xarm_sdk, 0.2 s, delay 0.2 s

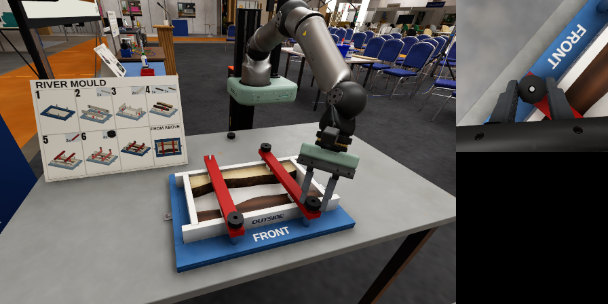R 803 -162 96, 32 -32 -89, -70 -71 0, 33. Base. Camera 1081 -446 437, -81 24 -53, 27 96 3
arm.set_servo_cartesian([802.9, -161.8, 96.4, -180.0, -26.9, -44.7])
arm.set_gripper_position(253)
base.move(0.0, 0.0, 0.0)

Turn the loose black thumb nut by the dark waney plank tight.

arm.set_servo_cartesian([803.0, -161.8, 95.4, -180.0, -26.8, -54.8])
arm.set_gripper_position(400)
